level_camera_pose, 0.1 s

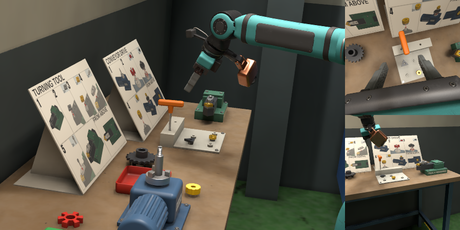R 91 421 1750, -39 87 30, 24 -21 95, 70. Camera 643, 2 29 96, 100 -7 0
R523605687461587530524479595070

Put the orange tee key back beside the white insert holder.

done
